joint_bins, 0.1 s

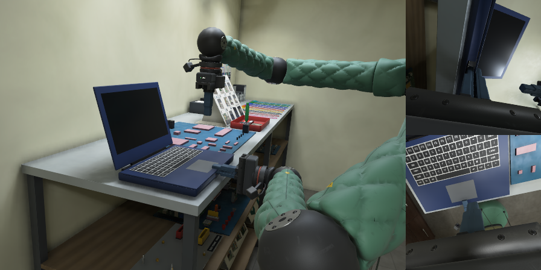R joints 89 18 -81 98 -90 99 -100, 725 108 191, 0 -1 -100, 1 -100 1, 0. L joints 57 51 -95 132 -38 -85 8, 669 153 27, 100 0 0, 0 0 100, 3. Torso joints 597. Base. Camera 392 999 343, 35 -91 -23, -93 -37 6

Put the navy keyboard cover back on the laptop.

128 128 128 128 128 128 128 0 128 128 128 128 128 127 128 0 128 128 128 128
